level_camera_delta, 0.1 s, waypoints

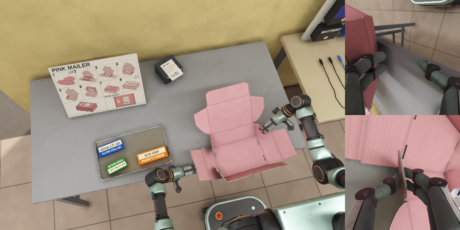R 471 1322 460, -48 83 -28, -64 -54 -54, 0, tips 0 -8 145, 12 6 146, -12 7 146. L 89 1346 252, 65 72 25, -71 69 -14, 55, tips 0 37 145, 12 -36 147, -12 -36 147. Base. Camera 2185, 1 93 38, 100 -1 0

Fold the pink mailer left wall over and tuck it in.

R500500500500500500500t500525485i500478488m500481489 L500500500500500500501t500500500i500501500m500500500 B500500500
